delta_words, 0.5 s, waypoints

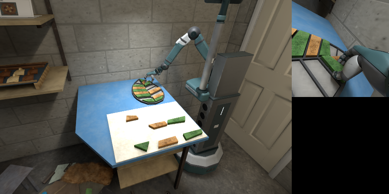R 42 672 1311, -19 98 -6, -88 -14 46, 33, tips 15 22 124, 21 70 125, 4 70 124. Base. Camera 711, 1 54 84, 100 -2 0

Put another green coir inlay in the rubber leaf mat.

R right 2 down 1 near 1 open 5t500497500i500504501m500503500
